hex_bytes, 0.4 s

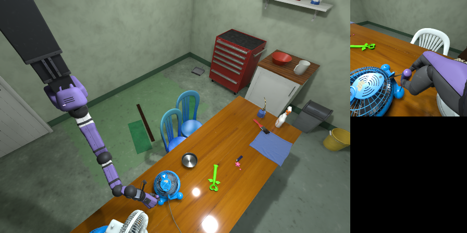R -133 1272 328, 29 88 38, 73 5 -68, 1, tips 17 31 121, 16 63 122, 7 32 70, -8 28 65, -17 31 56. Base. Camera 2238, 0 76 65, 100 0 0

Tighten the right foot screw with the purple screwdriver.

7EA7FF7F860E846CA9FFF800800800800800800800800800800800800800800800800800800
